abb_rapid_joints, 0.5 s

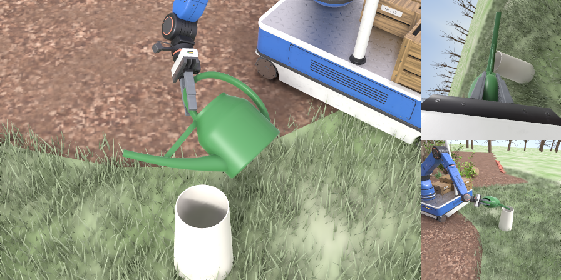R joints -80 54 93 108 55 108, 227 888 422, -68 65 -34, 42 -4 -91, 26. Camera -523 1774 1618, 40 -52 -76, -80 -61 0
MoveAbsJ [-79.8,53.6,93.4,108.0,55.1,107.7], vmax, fine, tool0;
g_MoveTo 25.9;

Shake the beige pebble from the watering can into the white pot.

MoveAbsJ [-86.1,61.9,80.3,118.7,61.6,117.9], vmax, fine, tool0;
g_MoveTo 0.0;
